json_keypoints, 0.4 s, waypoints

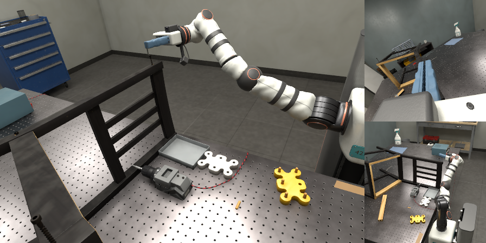R 248 -710 394, 93 -37 3, -36 -92 -16, 3. Camera 876 -182 627, -68 -47 -56, -51 86 -10
{"arm": {"points": [136.1, -665.3, 390.6, 251.7, -699.3, 396.1, 243.4, -720.2, 392.5]}}

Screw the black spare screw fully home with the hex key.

{"arm": {"points": [135.3, -663.7, 388.3, 250.5, -697.8, 395.5, 243.5, -716.3, 392.4]}}
